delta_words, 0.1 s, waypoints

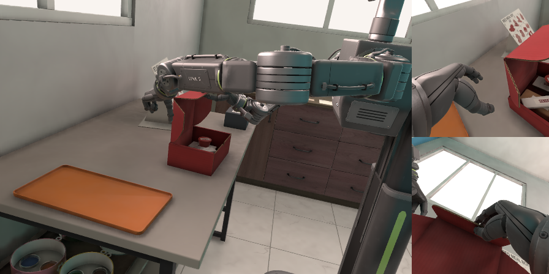R 22 227 1071, -96 24 -13, -25 -96 8, 0, tips 13 35 103, 21 46 105, 5 47 105, -8 35 51, -18 33 47. L -99 265 899, 14 92 37, 77 13 -63, 59, tips 13 -4 104, 20 -75 106, 5 -75 105, -8 -34 55, -18 -33 49. Base. Camera 1261, 4 34 94, 99 -12 0

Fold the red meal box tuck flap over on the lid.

R left 12 down 34 away 4 tipaway 3 ccw 1 tipleft 8t501510496i498493497m500493497r500500500l500500499 L near 1 open 1t500500500i500500500m500500500r500500499l501500498 B500500500
